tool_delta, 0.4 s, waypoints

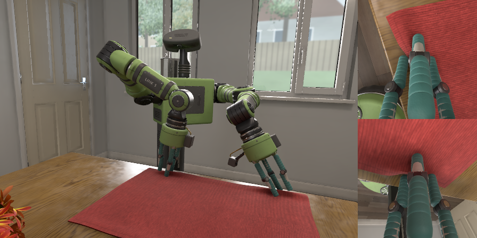R -34 275 685, -19 98 6, -76 -11 -64, 30. L 279 272 563, 43 83 -35, -22 -28 -93, 30. Camera 1042, 0 16 99, 100 -2 0

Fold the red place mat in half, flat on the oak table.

R505496504501499500490 L489495501501499500481
